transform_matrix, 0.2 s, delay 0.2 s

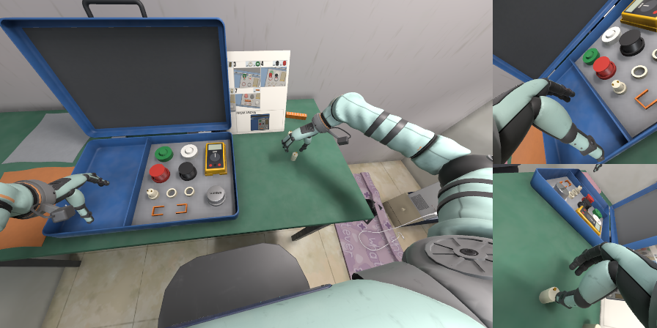R 472 -276 849, 0 1 -100, 21 98 0, 40, tips 13 13 105, 18 65 105, 3 65 105. L 360 307 919, -10 0 -99, -99 1 10, 81, tips 13 10 103, 18 -89 104, 3 -89 105. Base. Head -12 49. Camera 149 -16 1324, 52 -13 -85, -20 -98 3
right matrix: -0.978 0.209 -0.001 0.472 0.209 0.978 0.005 -0.276 0.002 0.005 -1.000 0.849; gripper: 0.040; thumb: 0.013 0.013 0.105; index: 0.018 0.065 0.105; middle: 0.003 0.065 0.105
left matrix: -0.014 -0.995 -0.100 0.360 -1.000 0.014 -0.002 0.307 0.003 0.100 -0.995 0.919; gripper: 0.081; thumb: 0.013 0.010 0.103; index: 0.018 -0.089 0.104; middle: 0.003 -0.089 0.105
base: 0.000 0.000 0.000
head: -0.202 0.851

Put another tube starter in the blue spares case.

right matrix: -0.978 0.209 -0.002 0.471 0.209 0.978 0.000 -0.290 0.002 0.000 -1.000 0.831; index: 0.018 0.066 0.105
